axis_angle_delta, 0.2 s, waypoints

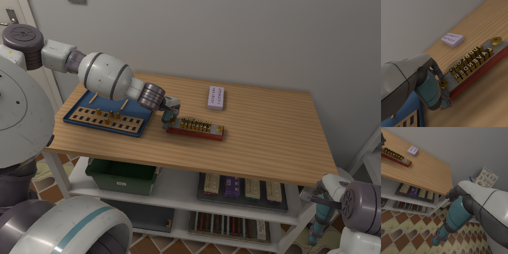R 469 -596 237, 0 0 -100, 100 0 0, 119, tips 21 -13 152, 30 130 154, 6 130 155. L 779 -12 32, 4 -1 -100, -100 -8 -4, 21, tips 24 -29 133, 25 -86 135, 9 -54 93. Base. Camera 20 -418 831, 67 27 -69, 43 -90 6

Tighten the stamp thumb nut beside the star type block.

right position: 0.0 0.0 0.0; rotation: 0.62 -0.69 0.36 0.1; thumb: 0.0 0.0 0.0
left position: 0.0 -0.1 -0.1; rotation: 0.04 0.01 1.00 21.1; gripper: 2.1; thumb: 0.0 0.0 0.0; index: 0.0 0.0 0.0; middle: 0.0 0.0 0.0
base: 0.0 0.0 0.0
